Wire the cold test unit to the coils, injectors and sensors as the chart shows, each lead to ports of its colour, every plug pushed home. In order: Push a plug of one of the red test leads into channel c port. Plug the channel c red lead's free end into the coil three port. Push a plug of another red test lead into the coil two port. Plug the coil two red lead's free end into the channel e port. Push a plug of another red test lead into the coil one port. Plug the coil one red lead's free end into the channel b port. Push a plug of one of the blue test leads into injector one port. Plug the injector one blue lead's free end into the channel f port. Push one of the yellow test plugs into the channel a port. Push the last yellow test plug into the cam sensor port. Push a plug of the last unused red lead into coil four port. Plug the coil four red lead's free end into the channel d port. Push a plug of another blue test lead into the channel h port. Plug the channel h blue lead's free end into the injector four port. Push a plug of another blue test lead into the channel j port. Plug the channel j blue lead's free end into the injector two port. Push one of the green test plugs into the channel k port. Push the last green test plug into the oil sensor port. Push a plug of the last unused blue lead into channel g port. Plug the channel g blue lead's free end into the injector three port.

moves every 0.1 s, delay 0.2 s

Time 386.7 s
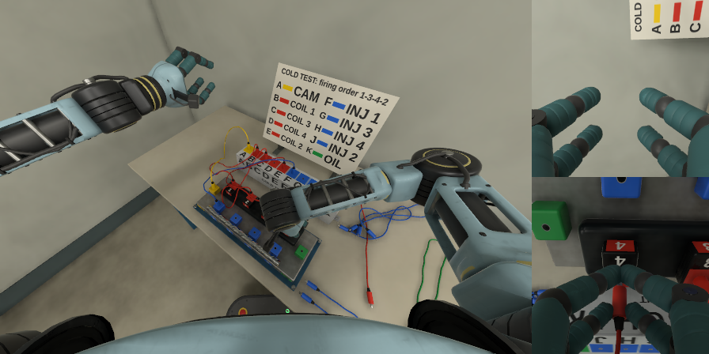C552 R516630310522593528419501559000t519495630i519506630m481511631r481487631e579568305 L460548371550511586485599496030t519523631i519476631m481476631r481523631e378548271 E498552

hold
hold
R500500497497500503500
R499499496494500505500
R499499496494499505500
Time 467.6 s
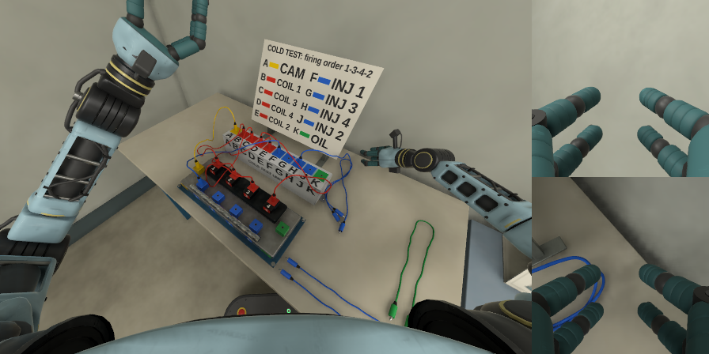C552 R600626378478564573596500529029t518477631i519523631m481523631r481477631e618574262 L469510348566440546559579517030t519523631i519476631m481476631r481523631e390585275 E498552

hold
hold
hold
R499498499
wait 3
R497501504500499500500t500506500i500495500m500494500r500506500
R494504509500497500500
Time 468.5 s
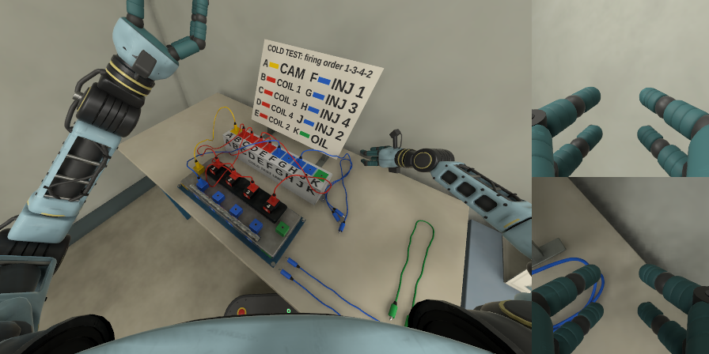C552 R600625378478564573596500529029t518477631i519523631m481523631r481477631e618574262 L469510348566440546559579517030t519523631i519476631m481476631r481523631e390585275 E498552

R489508517500494500500t500506500i500495500m500494500r500506500
R484512522500491500500t500506500i500495500m500494500r500506500 L499500499
R479514525500490500500t500506500i500495500m500494500r500506500
R476515524500490499500t500506500i500495500m500494500r500506500
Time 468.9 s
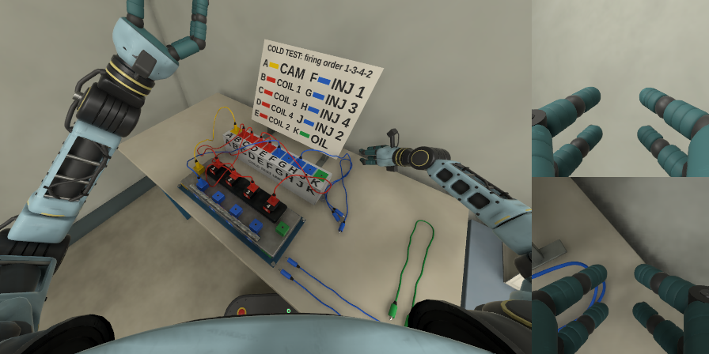C552 R597628383473564572594501534017t518484631i519517631m481517631r481484632e614579268 L469510348566440546559579517030t519523631i519476631m481476631r481523631e390585275 E498552

R478512517501492499500t500506500i500495500m500494500r500506500
R482509509501494499500t500506500i500495500m500494500r500506500
R489504503t500506500i500495500m500494500r500506500
R495502500500498500500t500506500i500495500m500494500r500506500
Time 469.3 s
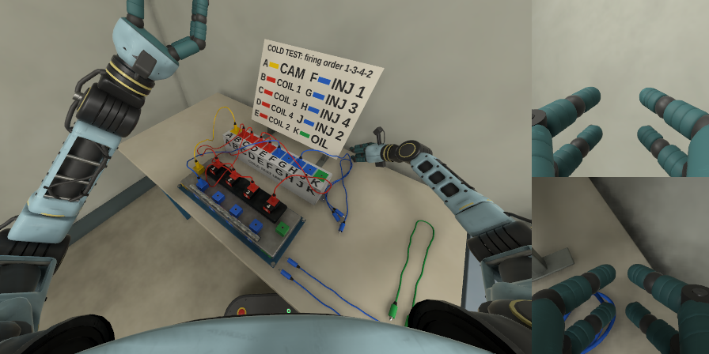C552 R590632389467564569590500543005t518491631i519512631m481510631r481490632e607584275 L469510348566440546559579517030t519523631i519476631m481476631r481523631e390585274 E498552

Rt500506500i500495500m500494500r500506500
Ri500494499m500493499r500507499
Rt500504499i500493499
Ri500492499
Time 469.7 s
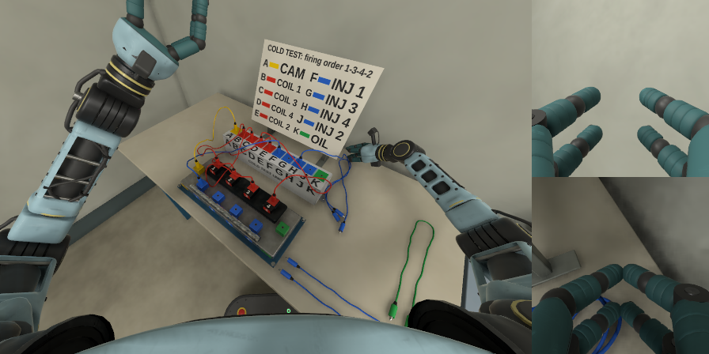C552 R588633390465564568589500546000t518496632i519509632m481507633r481494633e605585277 L469510348566440546559579517030t519523631i519476631m481476631r481523631e390585275 E498552

R499499499i500492499
Rt500509496i500488494m500487494r500513494
Rt500519490i500474484m500473484r500527484
Rt500528481i500462470m500461469r500540469
Rt500532476i500457462m500456460r500544460
Rr500544460
Rt500530477
Ri500457462m500457461
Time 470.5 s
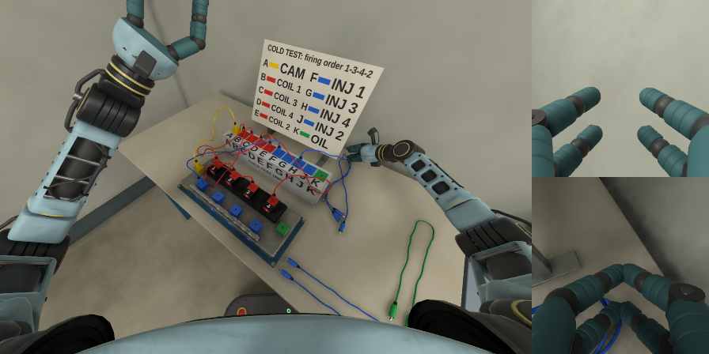C552 R588633390465564568589500545000t518498631i519507633m481505632r481496633e605585277 L469510348566440546559579517030t519523631i519476631m481476631r481523631e390585275 E498552

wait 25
R500504498
R500510498500501500500
R499513498
R499513498
R499510499
R500507499
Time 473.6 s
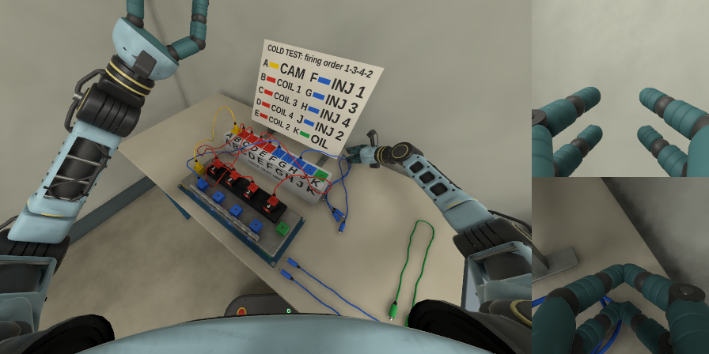C552 R588637390465564568589500545000t518498631i519507633m481505632r481496633e604586277 L469510348566440546559579517030t519523631i519476631m481476631r481523631e390585274 E498552

hold
hold
hold
hold
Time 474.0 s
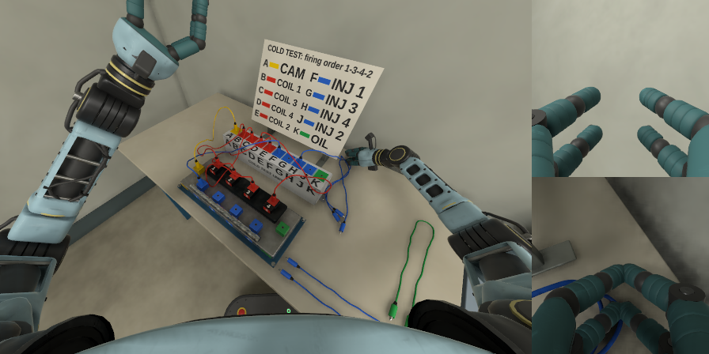C552 R589639390466564569590500545000t518498631i519507633m481505632r481496633e604587277 L469510348566440546559578517030t519523631i519476631m481476631r481523631e390585275 E498552

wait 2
R502501497e502497501
R504501496
R509501493499501499500
R514501489499502499500
R520501485498503499500
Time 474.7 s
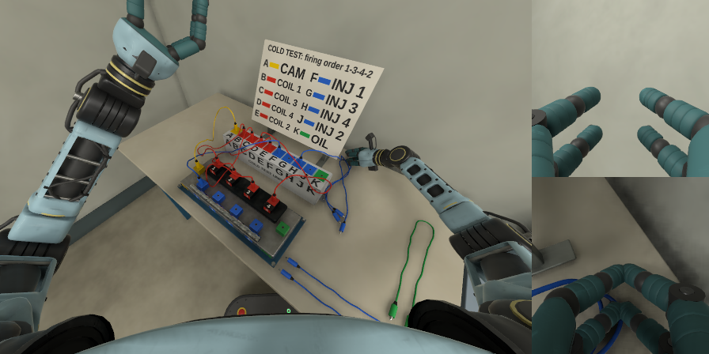C552 R589639389466564569590500545000t518498631i519507632m481505632r481496633e605586277 L469510348566440546559578517030t519523631i519476631m481476631r481523631e391585275 E498552

R526501483498503499500
R530501480498504499500
R534501478497505499500
R535501476497507499500
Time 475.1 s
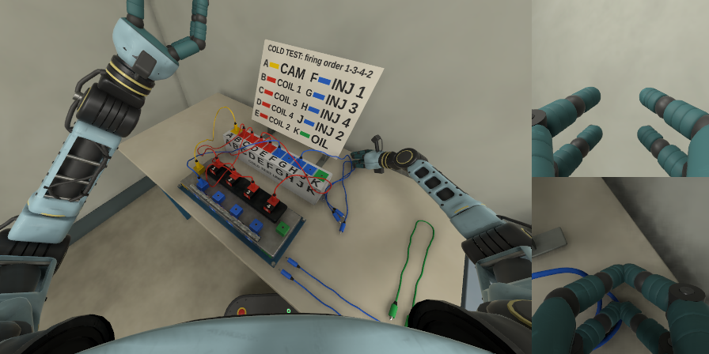C552 R596639385469566569591500542000t518498631i519507633m481505632r481496633e609584272 L469510348566440546559578517030t519523631i519476631m481476631r481523631e391585275 E498552

R536501475497508498500
R535501474497509498500
R535501474496509499500
R535501473496510499500
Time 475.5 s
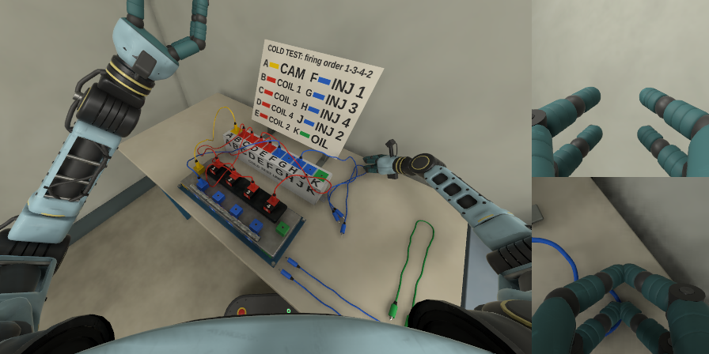C552 R608639378475568569594500534000t518498631i519507633m481505632r481496633e615580265 L469510348566440546559579517030t519523631i519476631m481476631r481523631e391585275 E498552

R536501473496511499500
R535501473496512499500
R535501473496513499500
R535502473496513499500
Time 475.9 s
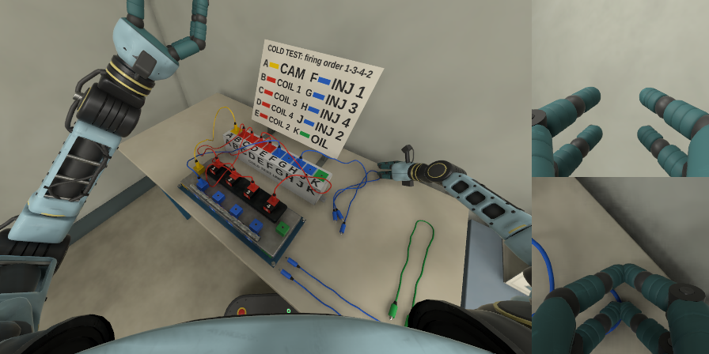C552 R620639369484571569597500522000t518498631i519507633m481505632r481495633e619574258 L469510348566440546559579517030t519523631i519476631m481476631r481523631e390585275 E498552

R535502473496512499500
R535502473496512499500
R535502473495512500500
R536502473495513500500
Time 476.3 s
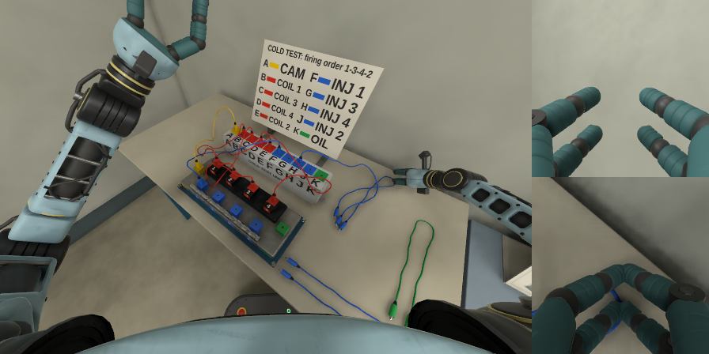C552 R631639361495574568600500508000t518498631i519507633m481505632r481495633e622567254 L469510348566440546559578517030t519523631i519476631m481476631r481523631e391585275 E498552

R536502473496513500500
R536502473496513500500
R536502472496512500500
R536502472496512500500
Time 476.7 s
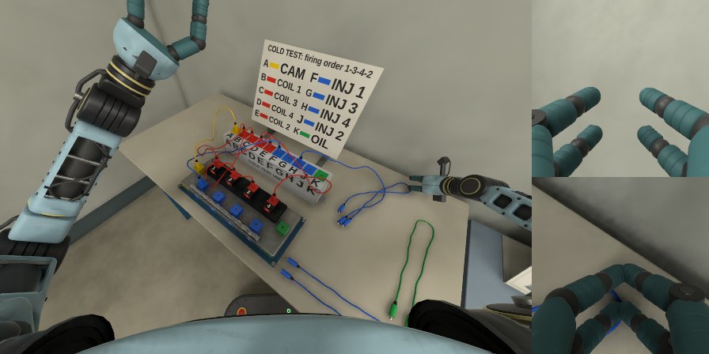C552 R643639352504576564600500493000t518498631i519507633m481504632r481495633e624560251 L469510348566440546559578517030t519523631i519476631m481476631r481523631e391585275 E498552

R537502472496512500500
R537502473496513500500
R536502473495513501500
R534502474496512501500
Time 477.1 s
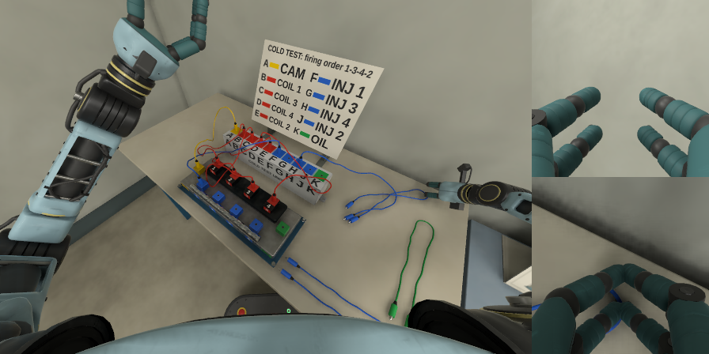C552 R655639343512579560598500480000t518498631i519507633m481504632r481495633e625554250 L469510348566440546559578517030t519523631i519476631m481476631r481523631e391585275 E498552

R531502476496511501500
R526502479497509500500
R522502482497507500500
R516502486498505500500
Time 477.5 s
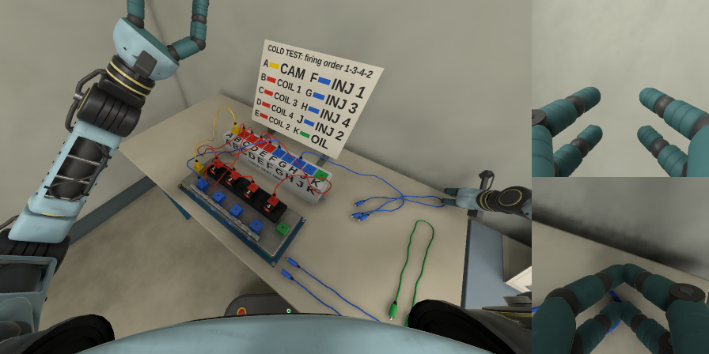C552 R666639336519582555594501466000t518498631i519507633m481504632r481495633e625552249 L469510348566440546559578517030t519523631i519476631m481476631r481523631e391585275 E498552

R512502490499504500500
hold
R504502496
hold
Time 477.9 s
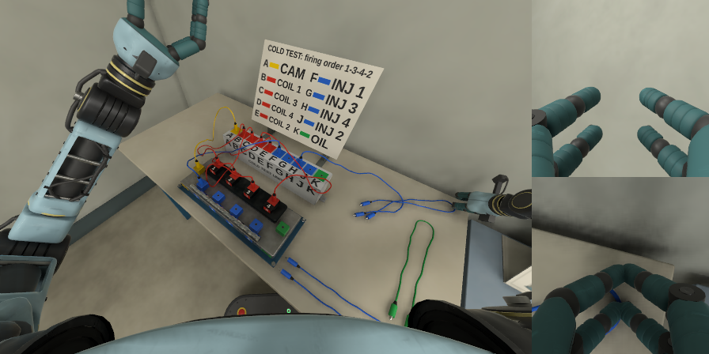C552 R671639332522583552592501461000t518498631i519507633m481504632r481495633e625552249 L469510348566440546559578517030t519523631i519476631m481476631r481523631e391585275 E498552

hold
hold
hold
hold
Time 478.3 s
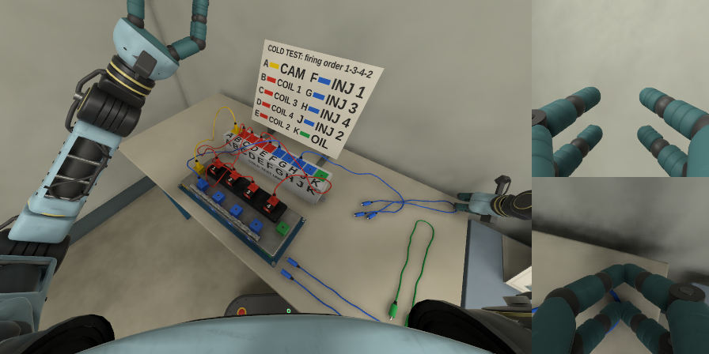C552 R672639331522583552592501460000t518498631i519507633m481504632r481495633e625552249 L469510348566440546559578517030t519523631i519476631m481476631r481523631e391585275 E498552

hold
hold
hold
hold
hold
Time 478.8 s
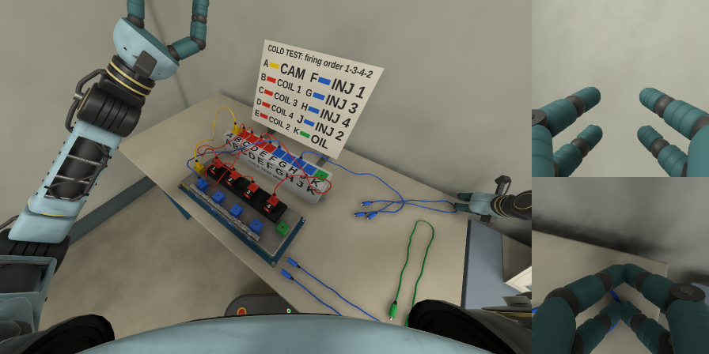C552 R672639331522583552592500460000t518498631i519507633m481504632r481495633e625552249 L469510348566440546559578517030t519523631i519476631m481476631r481523631e391585275 E498552

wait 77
R497496498500498499500t500528479i500458464m500458463r500542463
R493489498500495499500t500515488i500472479m500472479r500528478
R485483497502490499500t500492498i500498495m500500495r500500495
R477481496503485498500t500481500i500515499m500517499r500483499
R471483495503481497500t500481501i500517500m500518500r500482500
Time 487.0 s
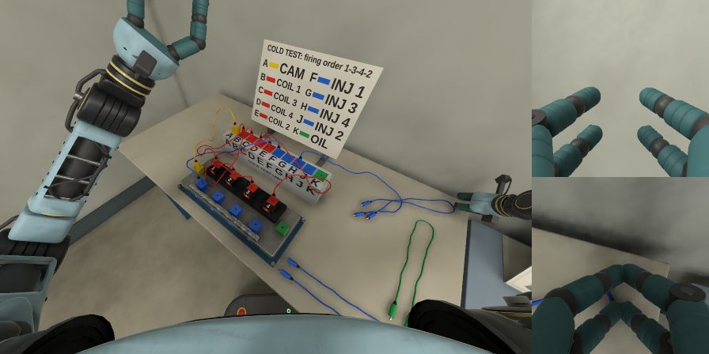C552 R669637331520582553594500465000t518496630i519506631m481505631r481495631e624548248 L469510348566440546559579517030t519523631i519476631m481476631r481523631e390585275 E498552

R467487495503478497500r500485501
R466490495503476497500
R465491496503475497500
R464491496503475497500e500501482
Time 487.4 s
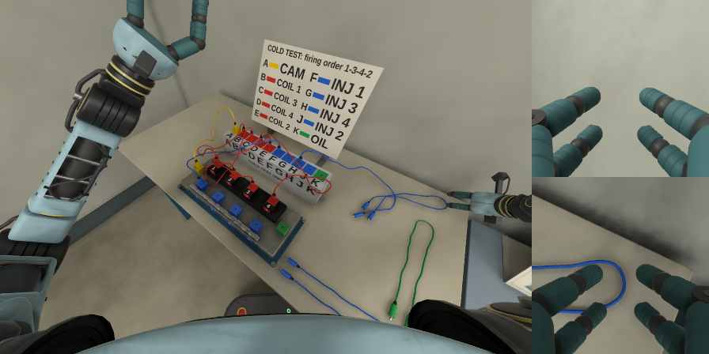C552 R659632330510580559599497488029t518477631i519522631m481522631r481478631e624542244 L469510348566440546559579517030t519523631i519476631m481476631r481523631e390585275 E498552

R464491496502475497500e500503483
R463492496502475497500
R464492496501475497500
R464493496501474498500
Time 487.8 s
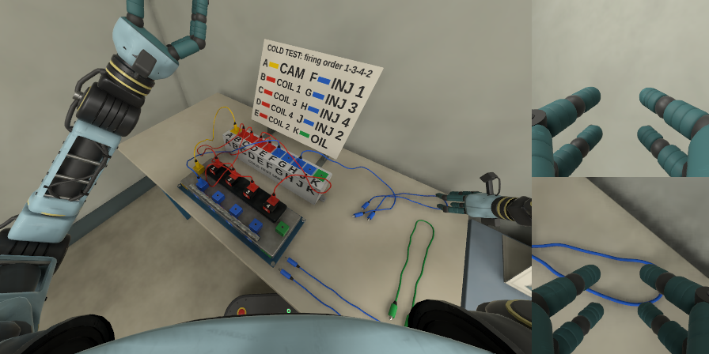C552 R647629329496578562598493516030t518477631i519523631m481523631r481477631e624541238 L468510348566440546559579517030t519523631i519476631m481476631r481523631e390585275 E498552

R465493496501474498500
R465494496501474499500
R466495496501475499500
R466496496500475500500
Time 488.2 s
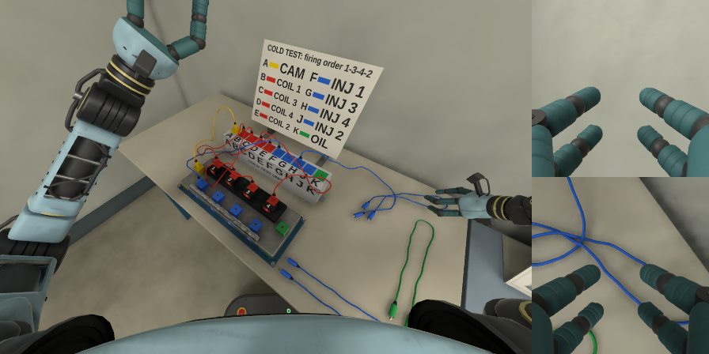C552 R634627328478578559588489547030t518477631i519523631m481523631r481477631e624542235 L469510348566440546559579517030t519523631i519476631m481476631r481523631e390585275 E498552

R466496496500475501500
R466496496500475502500
R466497496500475502500
R467498497500475503500
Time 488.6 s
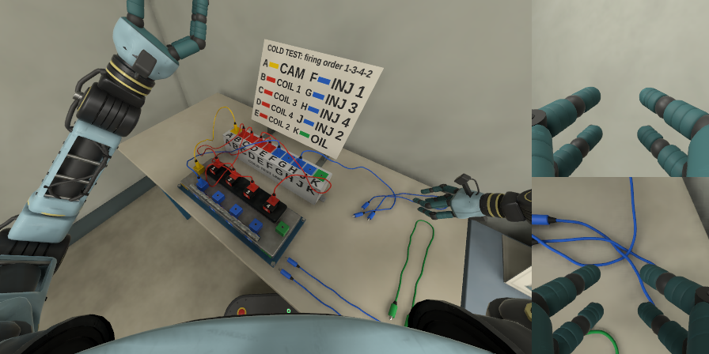C552 R622626327462577550571490570030t518477631i519523631m481523631r481477631e624543236 L469510348566440546559579517030t519523631i519476631m481476631r481523631e390585275 E498552

R468498496499475504500
R468499497499475506500
R468499497499476507500
R468500497500476508500
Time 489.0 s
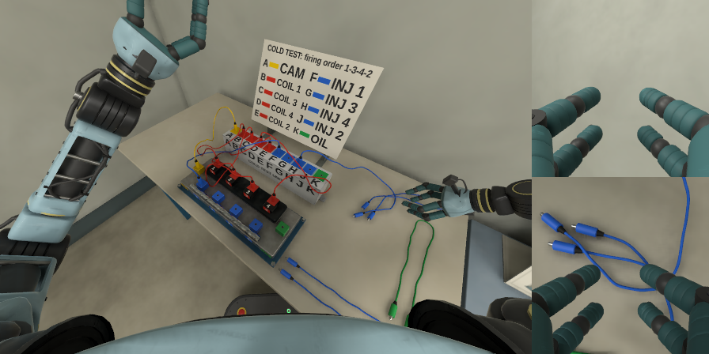C552 R613626325447576538551493586030t518477631i519523631m481523631r481477631e625547240 L469510348566440546559579517030t519523631i519476631m481476631r481523631e390585275 E498552

R468501497500477509500
R469502497499477510500
R470502497499478511500
R470503498499479513500
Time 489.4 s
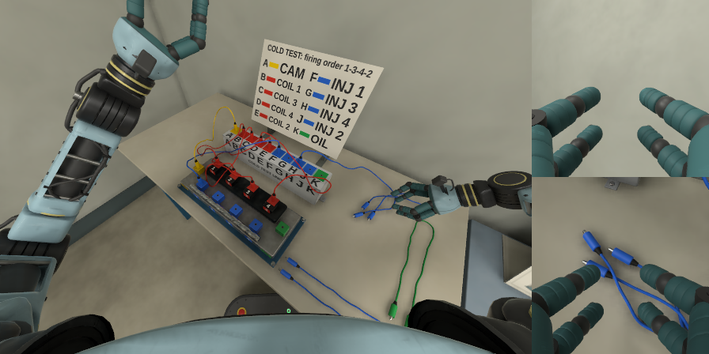C552 R602626324432570521527497596030t518477631i519523631m481523631r481477631e625552246 L469510348566440546559579517030t519523631i519476631m481476631r481523631e390585275 E498552

R470503498499480514500
R470504498499481515500
R471505498498482516500
R473507499498483517500
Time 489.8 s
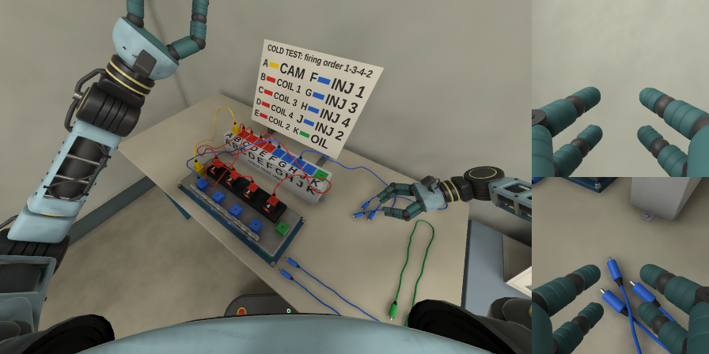C552 R592627324419558502503500600030t518477631i519523631m481523631r481477631e623560255 L469510348566440546559579517030t519523631i519476631m481476631r481523631e390585275 E498552

R474508499498485517500
R479509499499489514500
R484510499499492511500
R490507499
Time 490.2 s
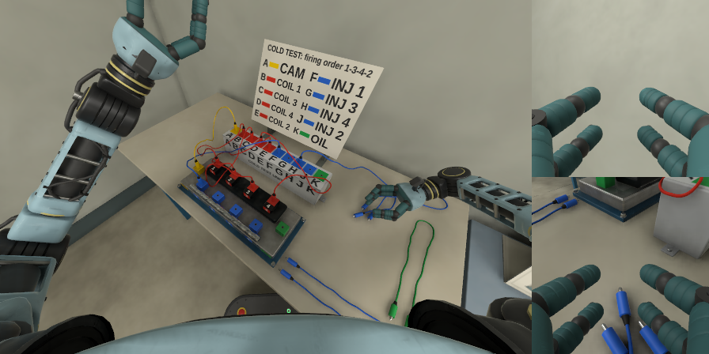C552 R583629323410541486485501599030t518477631i519523631m481523631r481477631e618569265 L469510348566440546559579517030t519523631i519476631m481476631r481523631e390585275 E498552

hold
hold
hold
hold
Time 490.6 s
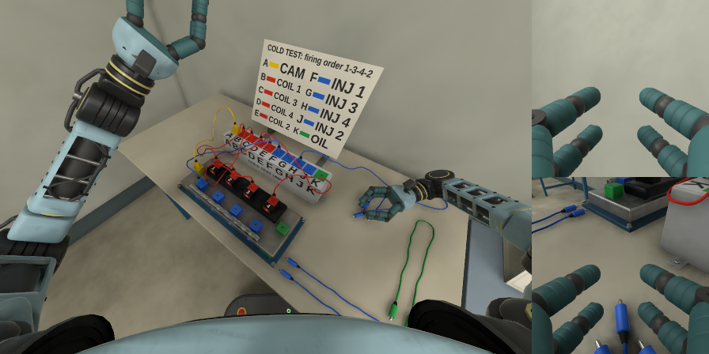C552 R581631323409536482481501598030t518477631i519523631m481523631r481477631e616572269 L469510348566440546559579517030t519523631i519476631m481476631r481523631e390585275 E498552

R498506500501495501500t500505500i500496500m500495500r500505500
R497512500501490501500
R496518501500491501500i500496500
R497519500500494500500t500503499i500496499m500494498r500505498
R497516499t500509497i500486496m500485495r500515495
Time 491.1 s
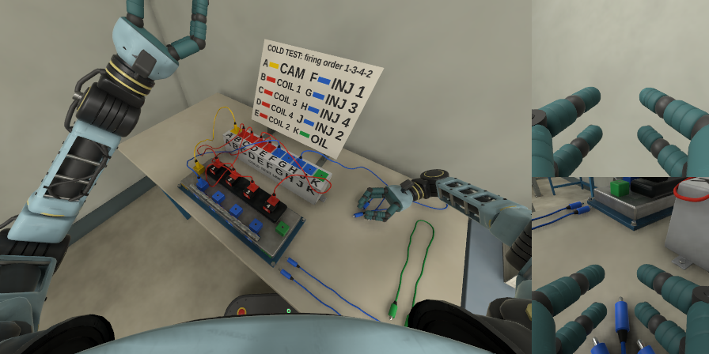C552 R580635323410535475474500596023t518481631i519520631m481519631r481481631e612576273 L469510348566440546559579517030t519523631i519476631m481476631r481523631e390585275 E498552

R499511498t500501500i500499500m500501500r500499500
Rt500498501i500502501m500504501
Rm500507502r500494502
Rm500503501r500496502
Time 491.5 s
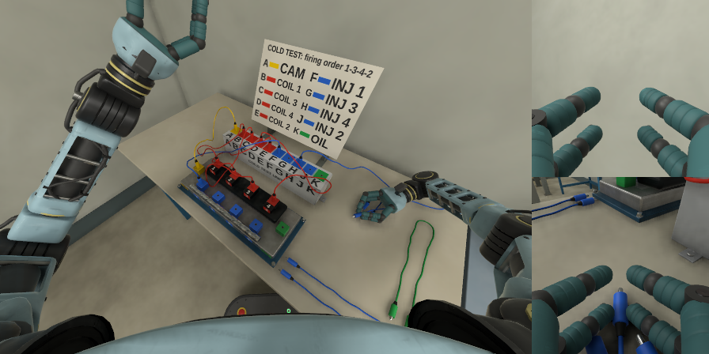C552 R580639323410536473472500596017t518483631i519516630m481516630r481483630e610579276 L469510348566440546559578517030t519523631i519476631m481476631r481523631e391585275 E498552

hold
Rm500502501r500497501
Rm500502501
R499501499
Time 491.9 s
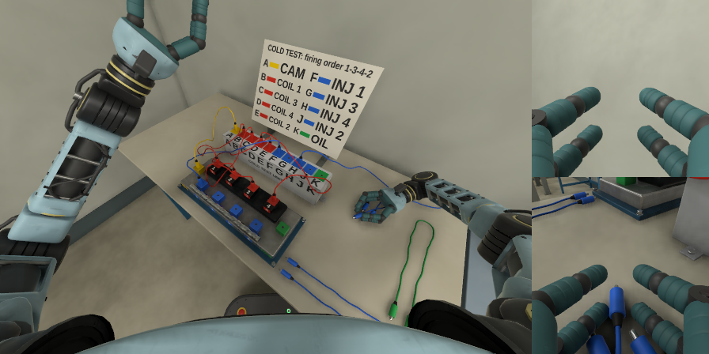C552 R580639323410535473472500596019t518482631i519518631m481517631r481482631e609579276 L469510348566440546559578517030t519523631i519476631m481476631r481523631e390585275 E498552

hold
Rm500502500
hold
hold
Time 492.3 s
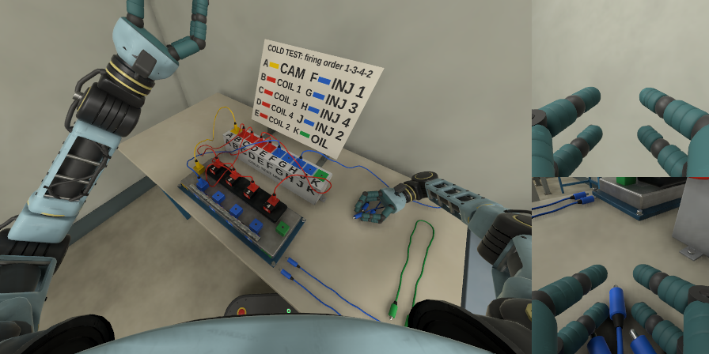C552 R580639324410535473472500596019t518482631i519518631m481518631r481482631e609579276 L469510348566440546559579517030t519523631i519476631m481476631r481523631e390585275 E498552

R499498498m500503501
R498495497
R498496497m500502501
R499498497m500499500r500500501
Rr500501499
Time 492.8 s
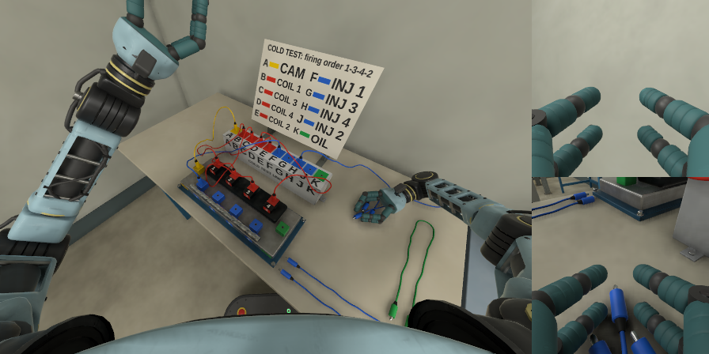C552 R580638323410536473471500596019t518482631i519518631m481520632r481480632e610578275 L469510348566440546559579517030t519523631i519476631m481476631r481523631e390585275 E498552

Rr500502499
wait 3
Rt500505500i500496500m500494499r500505500
hold
Rt500505500i500496500m500494500
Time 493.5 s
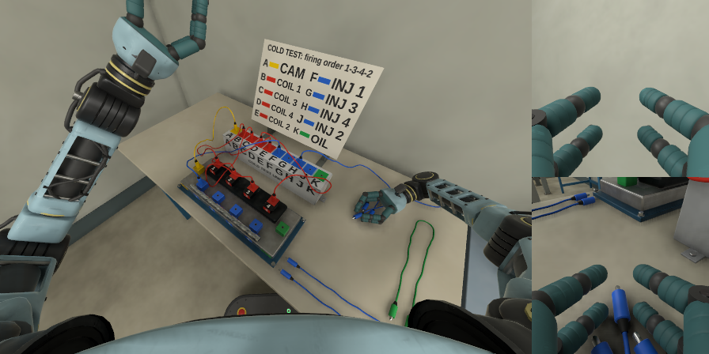C552 R580638323410535473472500596019t518482631i519518631m481519631r481482631e610578275 L469510348566440546559579517030t519523631i519476631m481476631r481523631e390585275 E498552

Rt500505500i500496500m500495500r500505500
Rt500505500i500496500m500501500r500502500
Rt500505500i500496500m500501500r500499500
Rt500505500i500496500r500499499
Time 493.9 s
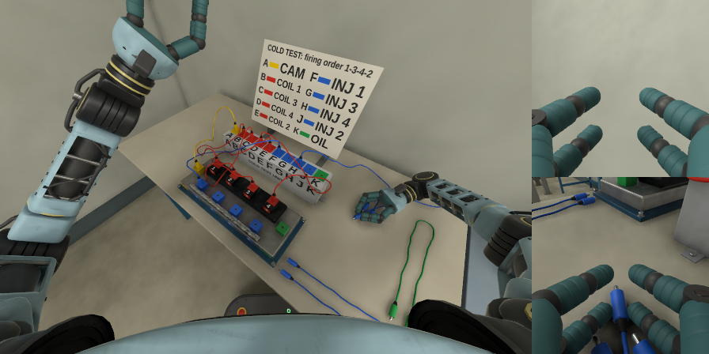C552 R580638323410535473472500596008t518489631i519513631m481513632r481486631e611578275 L469510348566440546559579517030t519523631i519476631m481476631r481523631e390585275 E498552

Rt500505500i500496500
Ri500496501
Ri500496500
R499497499i500499499m500498499
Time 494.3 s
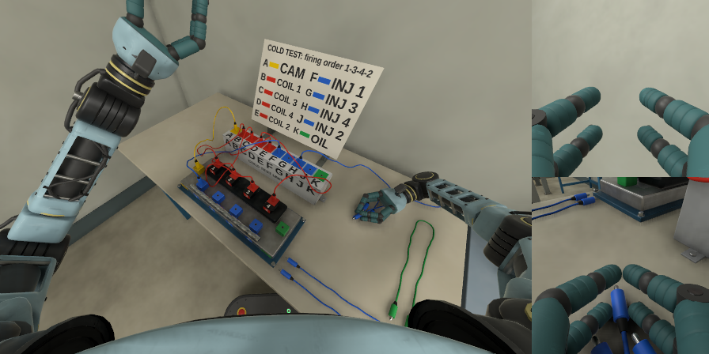C552 R580638323410535473472500596000t518495631i519509631m481515631r481485631e611578275 L469510348566440546559579517030t519523631i519476631m481476631r481523631e390585275 E498552

R499494499t500505498i500494497m500492498r500506499
R499487499t500509496i500488494m500486495r500512496
R500479499t500512494i500482491m500482492r500517493
R500478499t500512494
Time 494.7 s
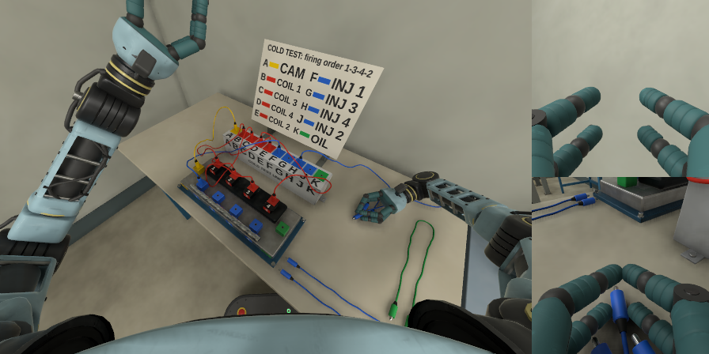C552 R580637323410535473472500596000t518496631i519508631m481512631r481486631e611577274 L469510348566440546559579517030t519523631i519476631m481476631r481523631e390585275 E498552

Rt500511494r500516493
hold
hold
hold
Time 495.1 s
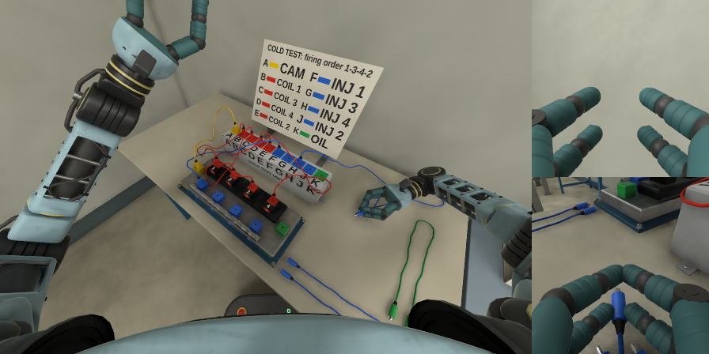C552 R580632323410536474472500596000t518497631i519508631m481510630r481487630e614574272 L469510348566440546559579517030t519523631i519476631m481476631r481523631e390585275 E498552

R498504492
R496510485500501500500
R496515485
R498516491
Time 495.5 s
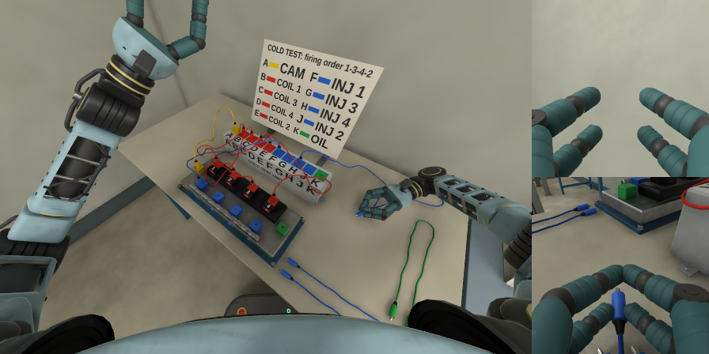C552 R579633321410535474472500596000t518497631i519508631m481510630r481487630e614574270 L469510348566440546559579517030t519523631i519476631m481476631r481523631e390585275 E498552

R499514496
R499511499
hold
hold
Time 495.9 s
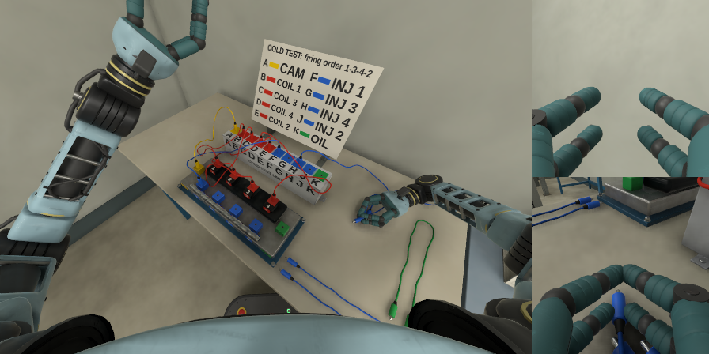C552 R579638319410535474472500596000t518497631i519508631m481510630r481487630e614576271 L469510348566440546559579517030t519523631i519476631m481476631r481523631e390585275 E498552

hold
hold
hold
hold
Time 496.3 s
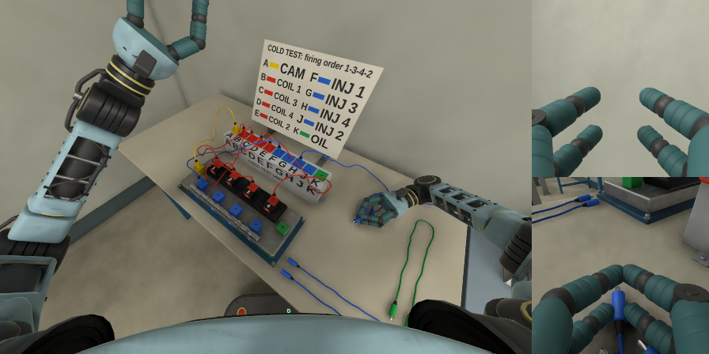C552 R579638319410535474472500596000t518497631i519508631m481510630r481487630e613577271 L469510348566440546559579517030t519523631i519476631m481476631r481523631e390585275 E498552

hold
Rt500507496i500486493m500488494r500513494
Rt500497499i500497497m500496498r500505498
Rt500488500i500507500m500505500r500498500
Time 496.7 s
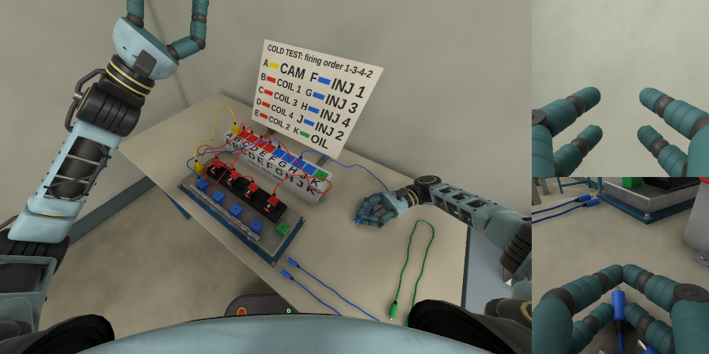C552 R579638319410535474472500596000t518497631i519508631m481510630r481487630e613577271 L469510348566440546559579517030t519523631i519476631m481476631r481523631e390585275 E498552

Rt500487501i500510501m500506501r500496501
Rm500507501r500496501
hold
Rt500499500m500502500
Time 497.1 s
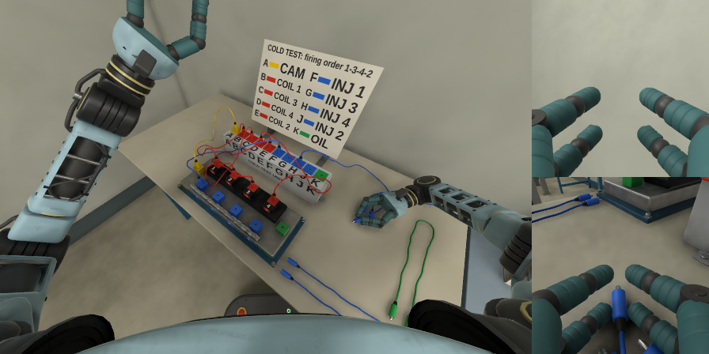C552 R579639319410535474472500596014t518484631i519515631m481516631r481484631e613577271 L469510348566440546559579517030t519523631i519476631m481476631r481523631e390585275 E498552

Ri500501500
R500500499m500499500
R501501500
hold
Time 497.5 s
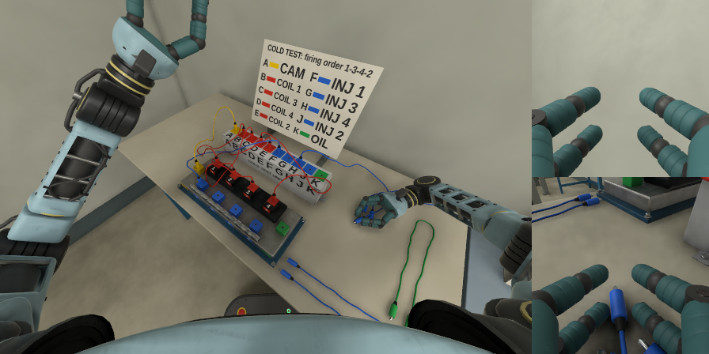C552 R579639319410535474472500596017t518483631i519517631m481518631r481483631e613577271 L469510348566440546559579517030t519523631i519476631m481476631r481523631e390585275 E498552

Rr500501500
hold
hold
Rt500505500i500495500m500495500r500506500
hold
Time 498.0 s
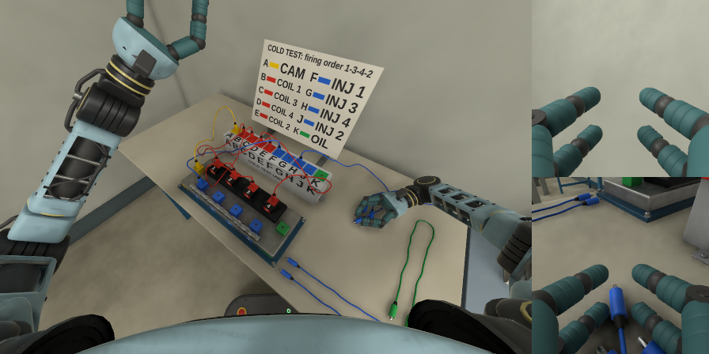C552 R579639319410535474472500596018t518483631i519517631m481517631r481482632e613577271 L469510348566440546559579517030t519523631i519476631m481476631r481523631e390585275 E498552

Rt500505500i500495500r500507499
Rt500506500i500494500m500495500r500507499
Rt500505500i500495500m500501500r500503499
Rt500506500i500494500m500501500
